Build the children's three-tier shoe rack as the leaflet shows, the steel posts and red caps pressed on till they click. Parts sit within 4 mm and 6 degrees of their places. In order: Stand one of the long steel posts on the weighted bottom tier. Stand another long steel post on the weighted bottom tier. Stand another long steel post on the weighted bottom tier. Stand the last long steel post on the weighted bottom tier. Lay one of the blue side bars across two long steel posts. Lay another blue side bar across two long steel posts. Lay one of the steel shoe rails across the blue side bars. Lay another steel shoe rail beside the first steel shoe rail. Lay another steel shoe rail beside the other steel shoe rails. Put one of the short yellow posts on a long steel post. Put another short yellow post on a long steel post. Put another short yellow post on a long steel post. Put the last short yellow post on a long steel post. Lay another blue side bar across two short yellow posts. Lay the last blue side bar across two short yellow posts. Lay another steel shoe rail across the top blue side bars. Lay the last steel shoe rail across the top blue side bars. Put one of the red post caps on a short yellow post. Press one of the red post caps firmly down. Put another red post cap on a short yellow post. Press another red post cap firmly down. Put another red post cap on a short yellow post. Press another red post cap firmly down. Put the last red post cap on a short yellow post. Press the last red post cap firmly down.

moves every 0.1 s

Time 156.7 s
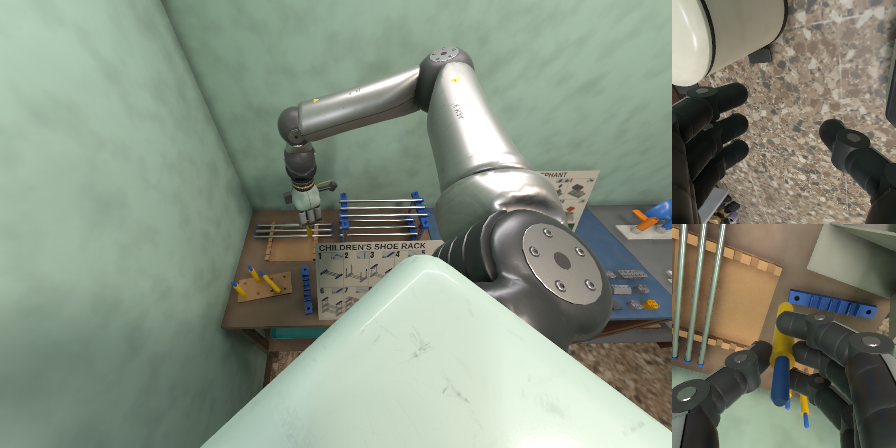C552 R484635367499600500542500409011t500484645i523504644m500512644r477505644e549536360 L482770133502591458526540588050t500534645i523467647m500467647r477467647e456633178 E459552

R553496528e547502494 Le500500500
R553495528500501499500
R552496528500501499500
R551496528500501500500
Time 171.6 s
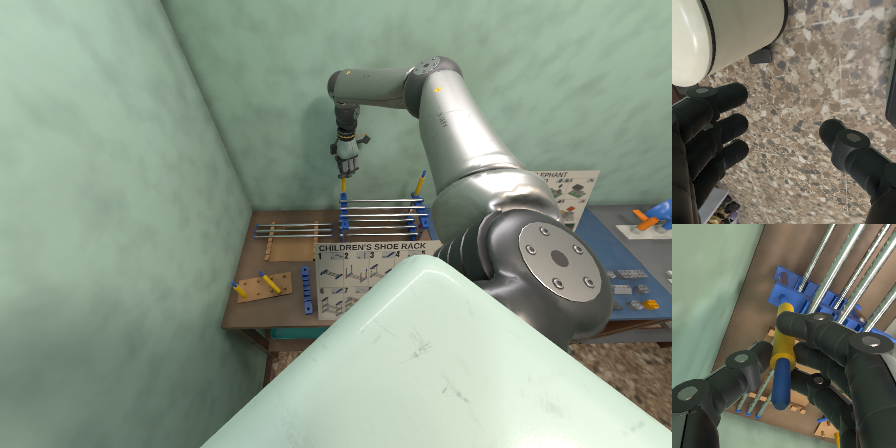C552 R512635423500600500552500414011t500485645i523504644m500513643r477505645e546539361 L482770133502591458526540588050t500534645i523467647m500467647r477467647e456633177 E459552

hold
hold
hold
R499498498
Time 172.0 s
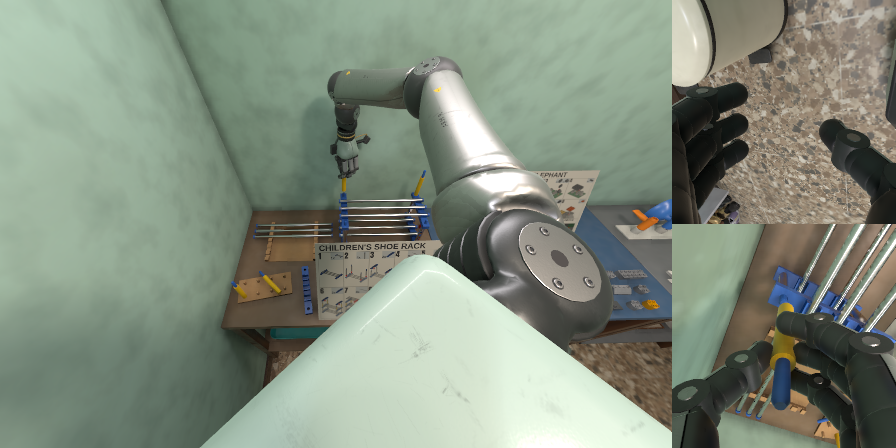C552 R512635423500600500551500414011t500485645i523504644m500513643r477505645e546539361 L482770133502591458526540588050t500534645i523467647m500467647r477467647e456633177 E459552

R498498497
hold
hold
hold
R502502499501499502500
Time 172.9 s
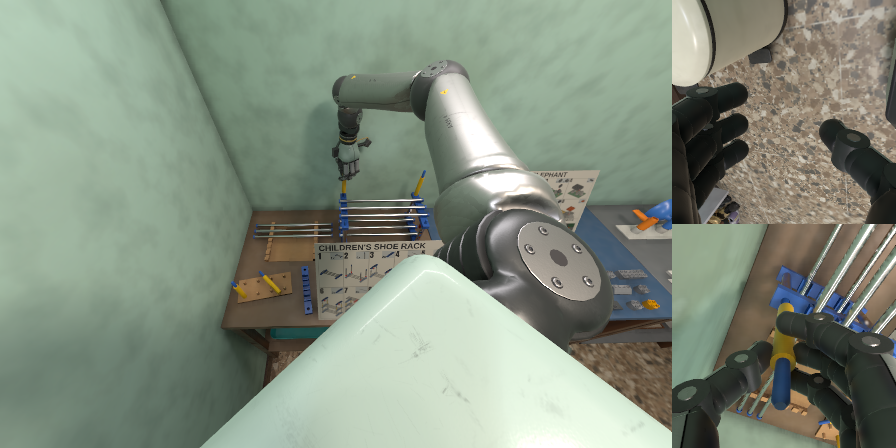C552 R512638423497600502552503415011t500485645i523504644m500513643r477505645e550540361 L482770133502591458526540588050t500534645i523467647m500467647r477467647e456633177 E459552

R500506499e501509501
R500506498
R501507498
R500509498
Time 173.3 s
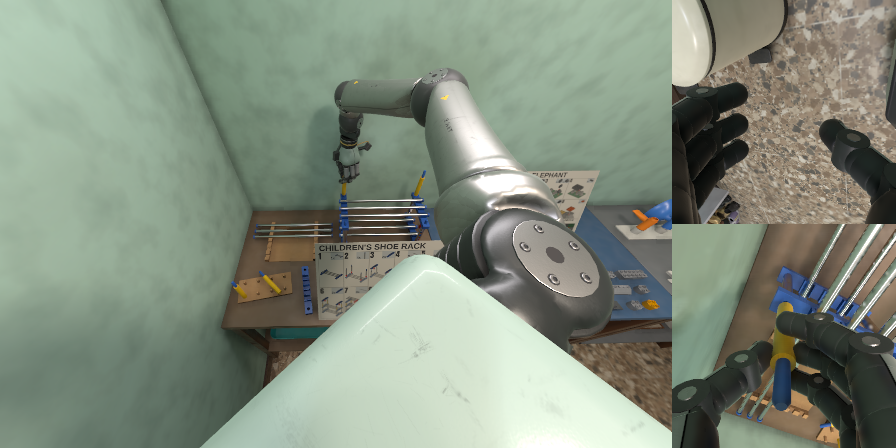C552 R512641423496600502552504415011t500485645i523504644m500513643r477505645e550543361 L482770133502591458526540588050t500534645i523467647m500467647r477467647e457633177 E459552

R500509498
R500505499
hold
hold
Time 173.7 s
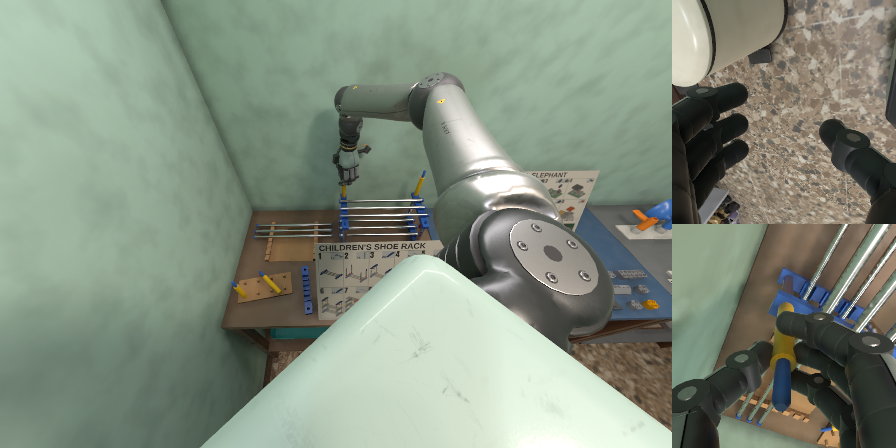C552 R512644423496600502552504415011t500485645i523504644m500513643r477505645e550545361 L482770133502591458526540588050t500534645i523467647m500467647r477467647e457633177 E459552

hold
Rt500499500m500484493
Rm500494498
Rm500501500
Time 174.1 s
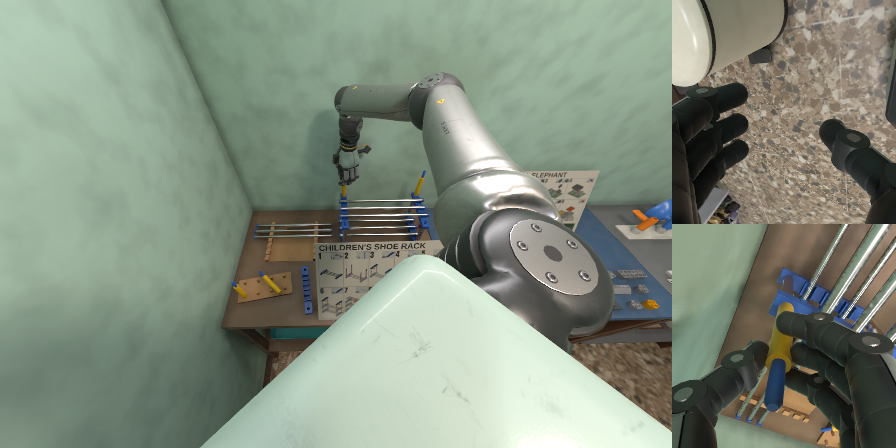C552 R512644423496600502552504415013t500481646i523504644m500511643r477505645e550545361 L482770133502591458526540588050t500534645i523467647m500467647r477467647e457633178 E459552

Ri500501500r500501500
Rt500502499i500502500m500503501r500502500
Rt500501499
R500499498t500498499i500504500m500503500r500504500
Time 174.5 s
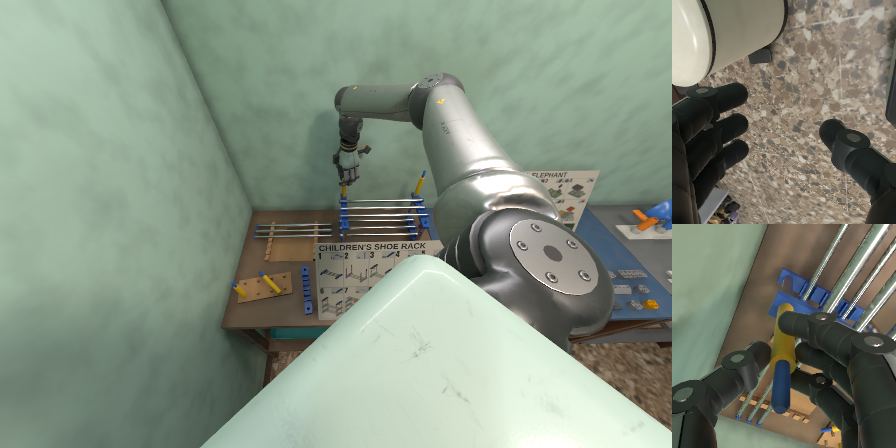C552 R512644423496600502552504415016t500482645i523506644m500515644r477506644e550545361 L482770133502591458526540588050t500534645i523467647m500467647r477467647e457633177 E459552

Rt500494500i500510501m500509501r500510501
Rt500491500i500515502m500514502r500515502
Rt500494500i500513502m500510502
Rt500497500i500509501m500505502r500508501
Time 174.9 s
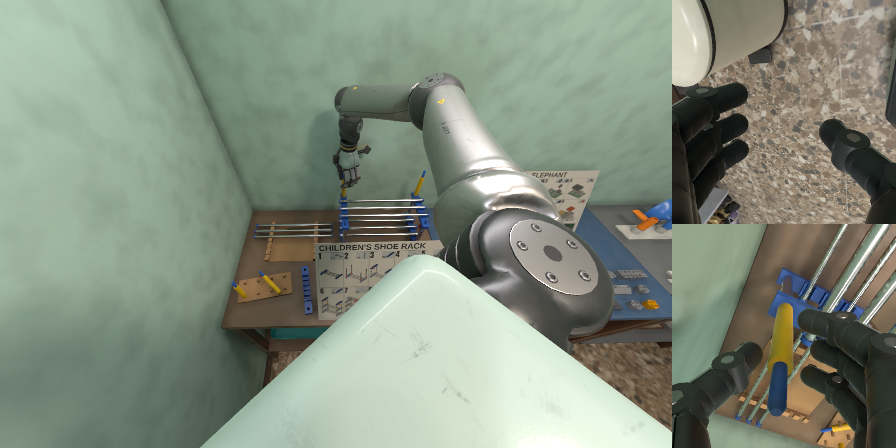C552 R512644423496600502552504415034t500475645i523520646m500527646r477520646e550545361 L482770133502591458526540588050t500534645i523467647m500467647r477467647e456633177 E459552

Rr500504501
Rm500499500
Rm500498500
R500497498m500497500r500501500
R500490498m500497501
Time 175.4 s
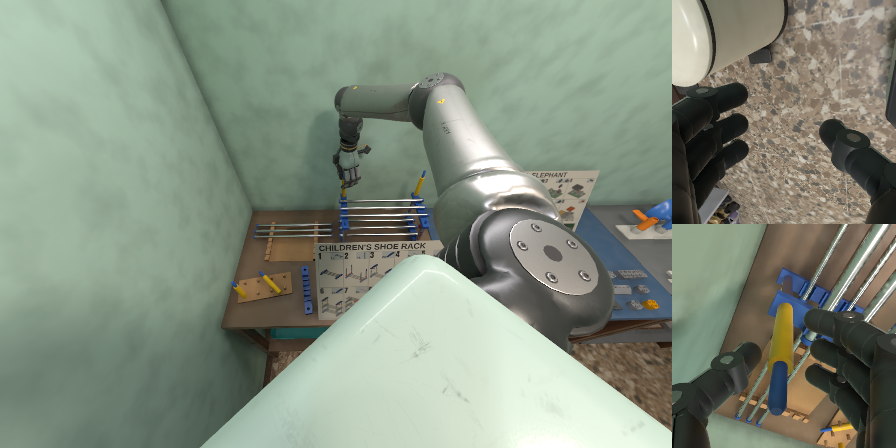C552 R512644423496600502552504415034t500475645i523523646m500526646r477522647e550545361 L482770133502591458526540588050t500534645i523467647m500467647r477467647e457633177 E459552

R500483499
R500476499m500498500
R499473497
R493475491500498499500
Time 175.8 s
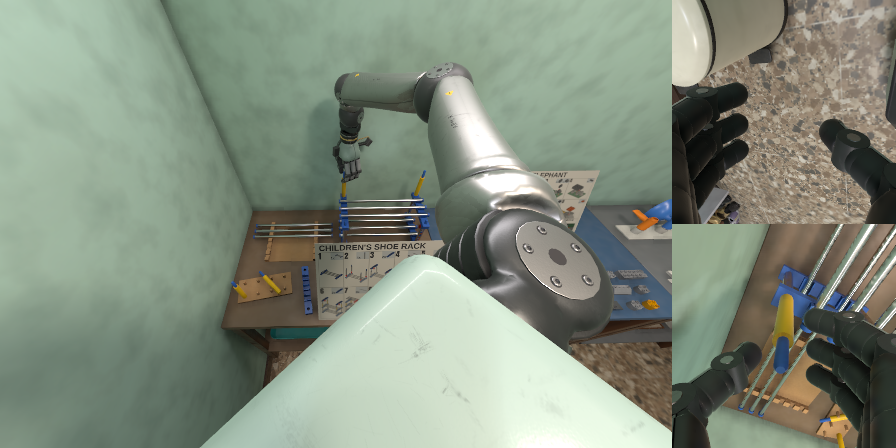C552 R512635423496600502552504415031t500475645i523523646m500523647r477523647e552540360 L482770133502591458526540588050t500534645i523467647m500467647r477467647e457633177 E459552

R486480484500494499500
R475491475501488499500
R467502466501483498500
R462511461502479497500
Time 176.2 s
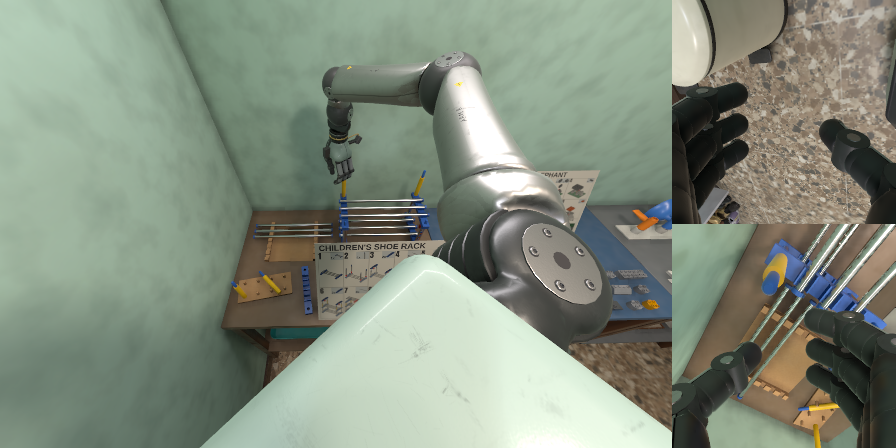C552 R502631413498600503566503425031t500475645i523523646m500523647r477523647e552537360 L482770133502591458526540588050t500534645i523467647m500467647r477467647e456633177 E459552

R461515459502475498500
R460517458502472498500e481499501
R461517460503471498500
R461517460503469498500
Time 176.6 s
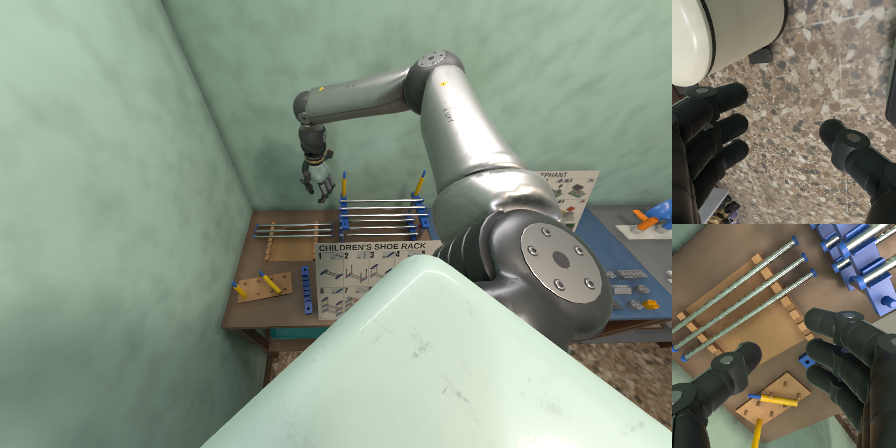C552 R485639396500600506591502458031t500475645i523523646m500523647r477523647e544537361 L482770133502591458526540588050t500534645i523467647m500467647r477467647e456633177 E459552

R462518459503468499500
R462518459503468499500
R463518460504469500500
R462518460504469500500
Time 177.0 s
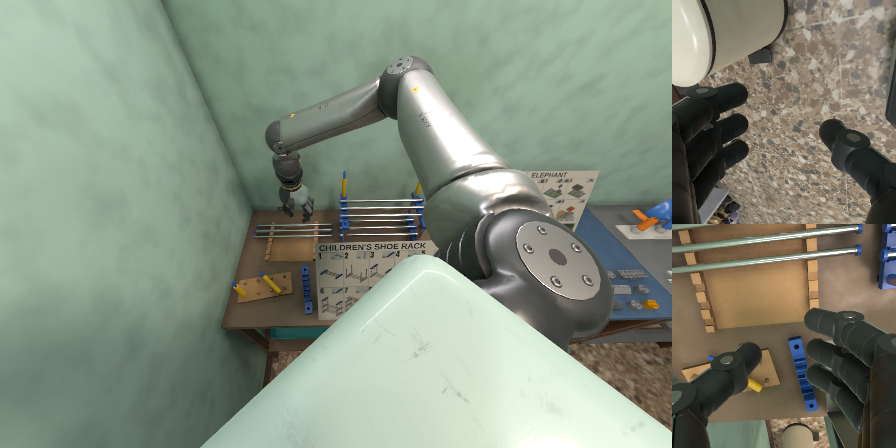C552 R468647379498599511600501505031t500475645i523523646m500523647r477523647e532539360 L482770133502591458526540588050t500534645i523467647m500467647r477467647e457633177 E459552

R463518460504469500500
R462518460504470501500e471514495
R463518460503472502500e470516493
R465517462502476502500
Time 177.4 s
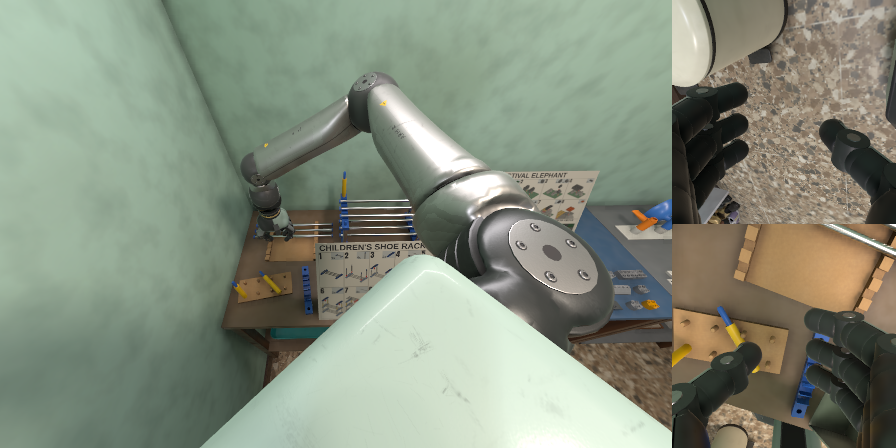C552 R451656362492599514587500549031t500475645i523523646m500523647r477523647e518544358 L482770133502591458526540588050t500534645i523467647m500467647r477467647e457633178 E459552

R467516465502479502500
R471514469502484501500
R476511474502488501500
R483508481501492501500
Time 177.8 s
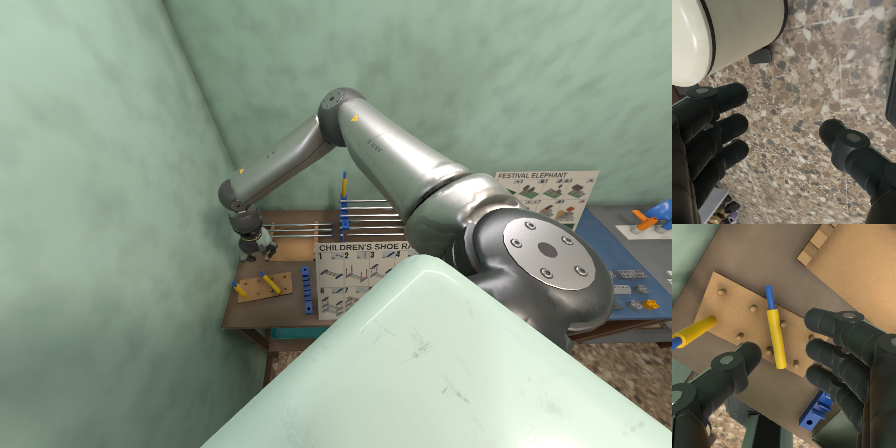C552 R438662349487598514571499570031t500475645i523523646m500523647r477523647e506548353 L482770133502591458526540588050t500534645i523467647m500467647r477467647e457633178 E459552

R489505488500495501500
R495502494
hold
hold
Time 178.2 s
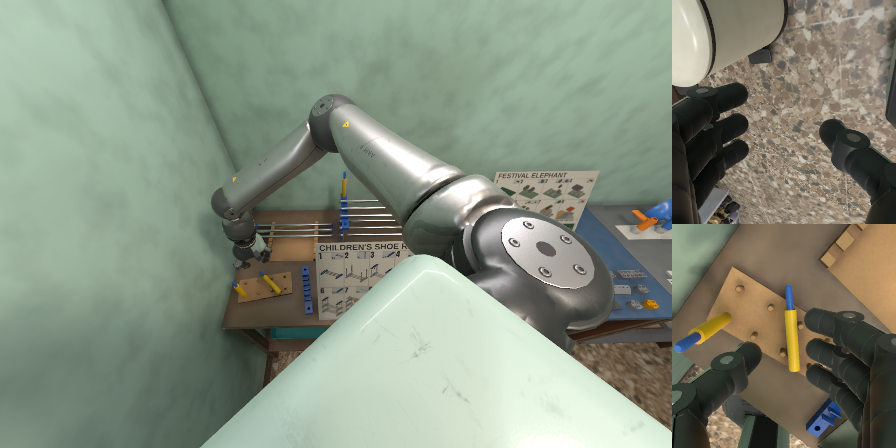C552 R434664346486598513568500573031t500475645i523523646m500523647r477523647e503550351 L482770133502591458526540588050t500534645i523467647m500467647r477467647e457633178 E459552

hold
hold
R502500500
R502500501
hold
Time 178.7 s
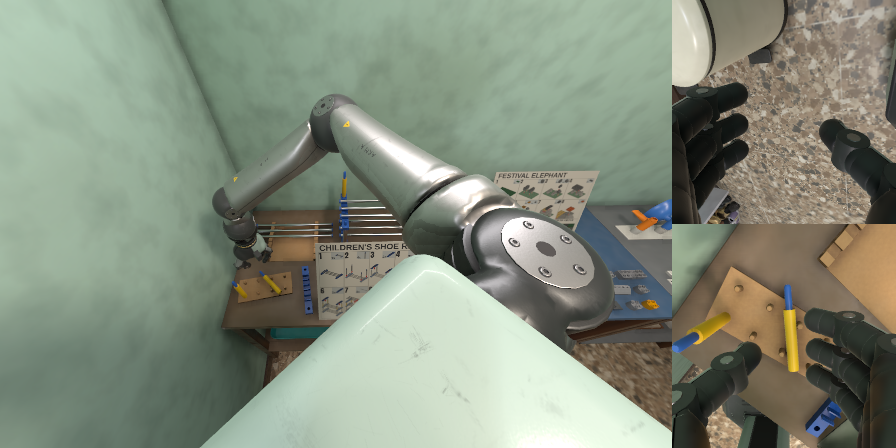C552 R435664346486598513568500573031t500475645i523523646m500523647r477523647e503550352 L482770133502591458526540588050t500534645i523467647m500467647r477467647e457633178 E459552

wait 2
Rt500498501i500505502m500502501r500504501
Rt500486504i500520504m500514503r500518503
Rt500471505i500545501m500533504r500545501
Rt500457501i500566487m500544500r500567487
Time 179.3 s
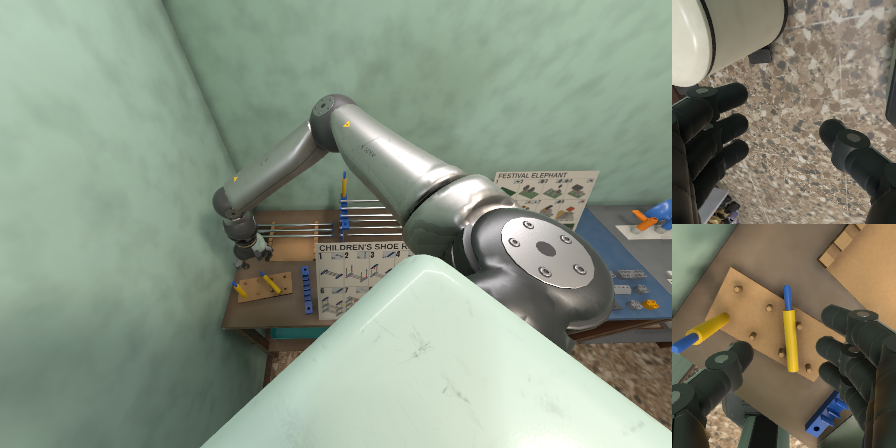C552 R435664346486598513568500573045t500469647i523534650m500531649r477533649e503550352 L482770133502591458526540588050t500534645i523467647m500467647r477467647e457633178 E459552

Rt500461496i500559480m500537496
Rt500473495
Rt500485495m500509497r500513491
Ri500506495r500511492
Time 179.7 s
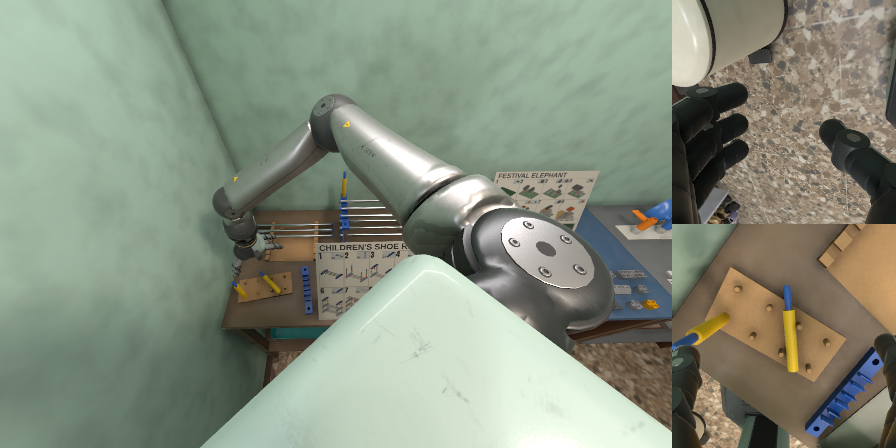C552 R435664346486598513568500573126t500427646i523600632m500572647r477594636e503550352 L482770133502591458526540588050t500534645i523467647m500467647r477467647e457633178 E459552

Rt500497499
R501500499t500502499m500496500
R501502499t500507500m500492500
R501503500t500510500m500490500
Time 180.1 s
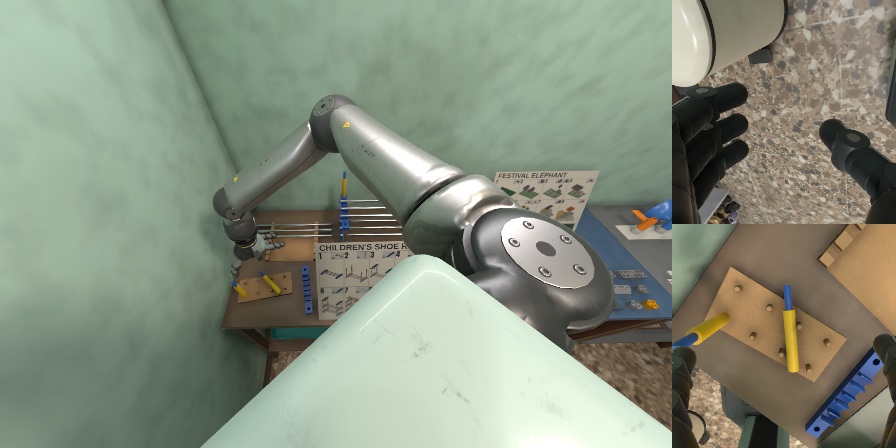C552 R435665346486598513568500573124t500428645i523602629m500569647r477602630e503550352 L482770133502591458526540588050t500534645i523467647m500467647r477467647e457633178 E459552

R501503500t500510500m500490500
R501503499t500509500m500490500
R501504499t500508500m500489500
R501504500t500507500m500489500
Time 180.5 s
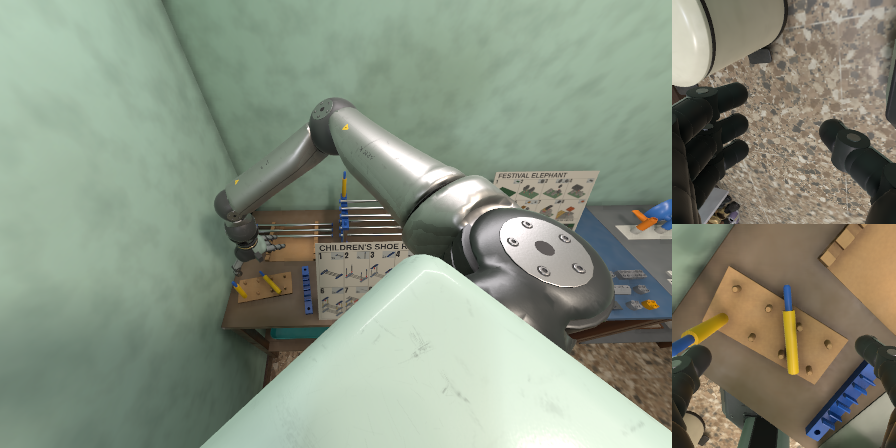C552 R435667346486598513568500573100t500439646i523602629m500556647r477602630e503551351 L482770133502591458526540588050t500534645i523467647m500467647r477467647e457633178 E459552

R501503500t500506500m500489500
R501503499t500507499m500489496
R501504499t500507499m500489492
R501506500t500508499m500489488
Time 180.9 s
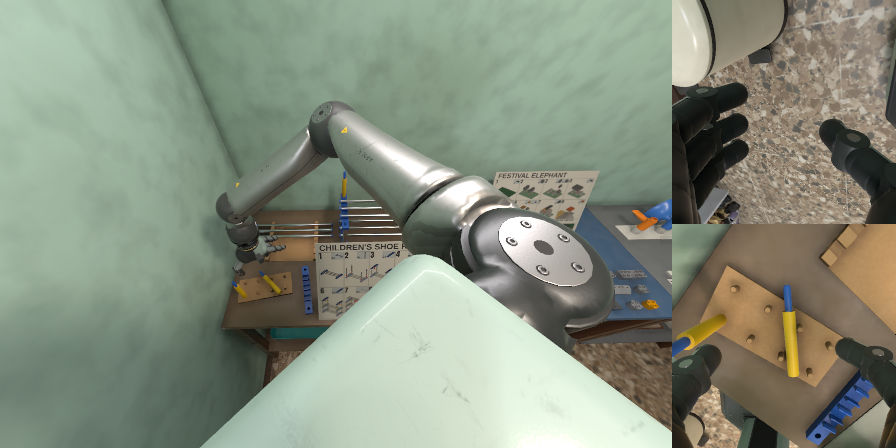C552 R435669346486598513568500573078t500446645i523602629m500542643r477602630e502553351 L482770133502591458526540588050t500534645i523467647m500467647r477467647e457633178 E459552

R501507500t500509499m500490488
R501508499t500509495m500490491
R500508499t500510492m500490495
R501508499t500509489m500490498
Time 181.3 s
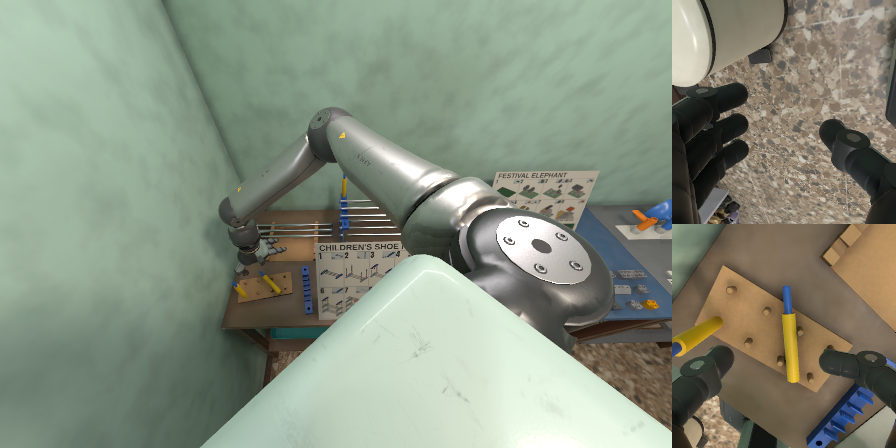C552 R435672346486598513568500573054t500457641i523602629m500529631r477602630e501555350 L482770133502591458526540588050t500534645i523467647m500467647r477467647e457633178 E459552

R501508499t500509488m500495500
R501509500t500509491m500495500
R501509500t500509495
R501508499t500508498
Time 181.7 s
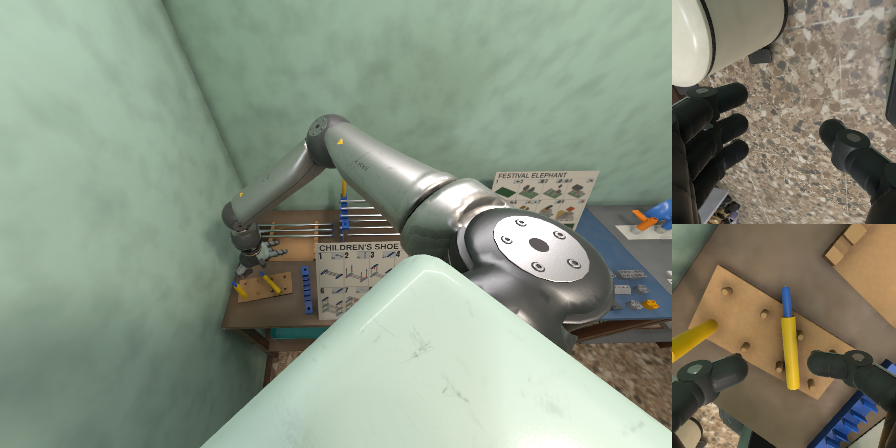C552 R435676346486598513568500573036t500469629i523602629m500522631r477602630e501558350 L482770133502591458526540588050t500534645i523467647m500467647r477467647e457633178 E459552

R501507499t500507500
R501507500t500506501e501510499
R501507500t500504500m500496499e504513500
R501507500t500500501m500500501
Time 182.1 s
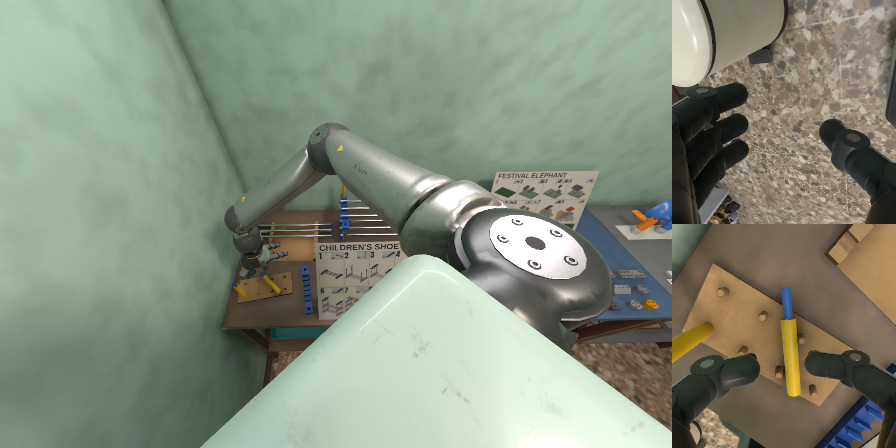C552 R435680346486598513568500573027t500476629i523602629m500520630r477602630e501562349 L482770133502591458526540588050t500534645i523467647m500467647r477467647e457633178 E459552

R500506499t500499500m500500499
R501507499t500501500m500502500r500501499
R501507499m500501500
R501506500
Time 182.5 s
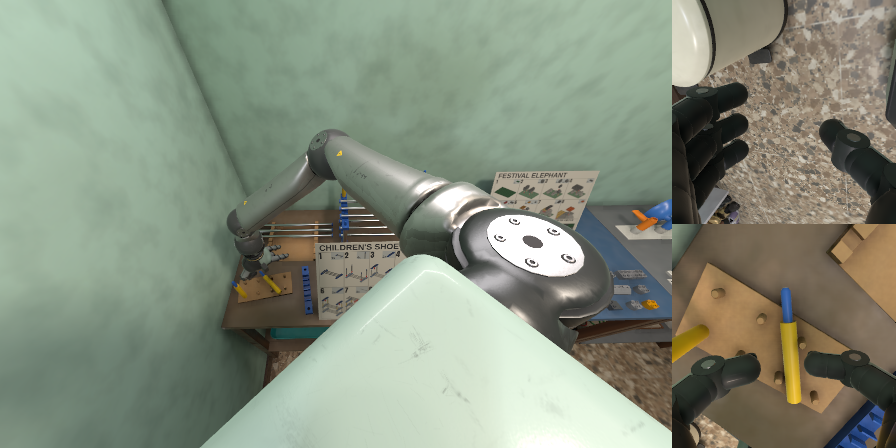C552 R435683346486598513568500573027t500476629i523602629m500521630r477601630e501565349 L482770133502591458526540588050t500534645i523467647m500467647r477467647e457633178 E459552

R501506500r500502498
R501506499
R501505499
R500503499
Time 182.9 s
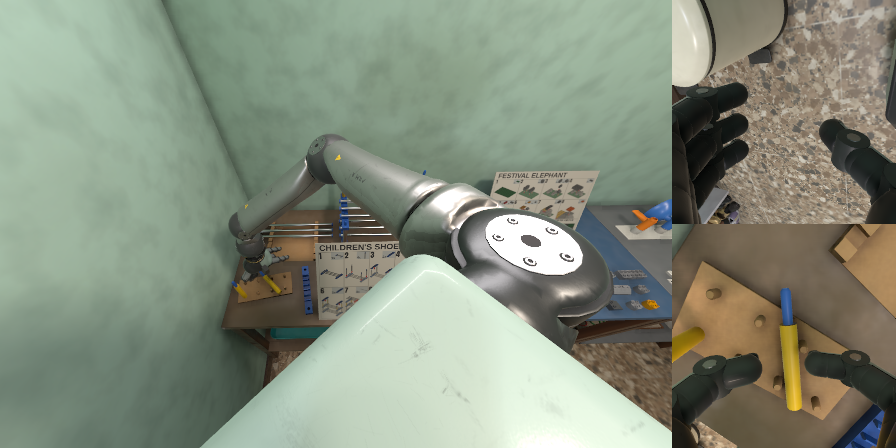C552 R435686346486598513568500573027t500477629i523602629m500521630r477601631e500567348 L482770133502591458526540588050t500534645i523467647m500467647r477467647e457633178 E459552

R500502500
R501502500
R501502499
R501502499
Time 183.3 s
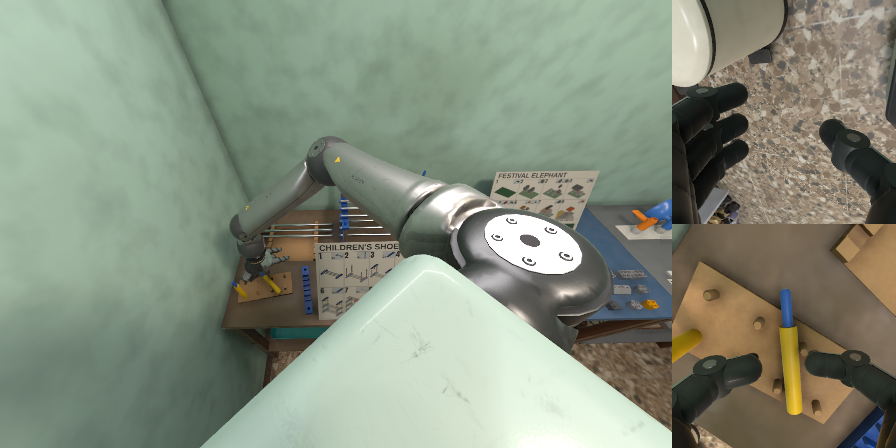C552 R435688346486598513568500573027t500477629i523602629m500521630r477601631e500568347 L482770133502591458526540588050t500534645i523467647m500467647r477467647e457633178 E459552

R501502500
R501502500
R501503499
hold
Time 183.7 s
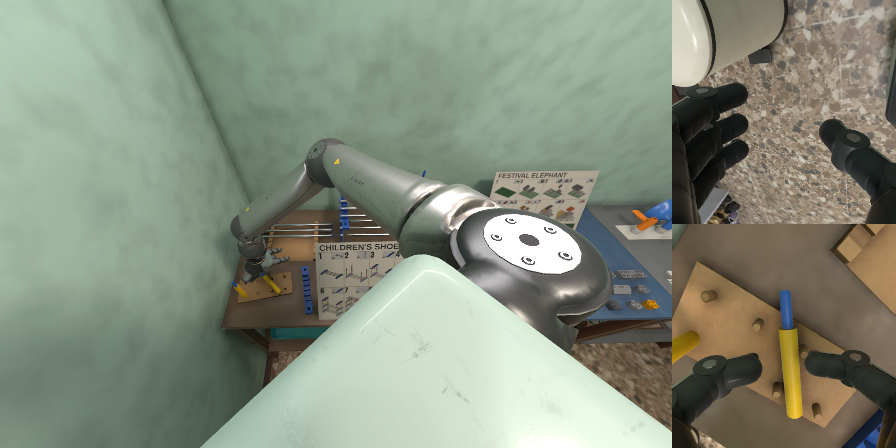C552 R435689346486598513568500573027t500477629i523602629m500521630r477601631e500569347 L482770133502591458526540588050t500534645i523467647m500467647r477467647e457633178 E459552

hold
hold
R501506501
R502513503
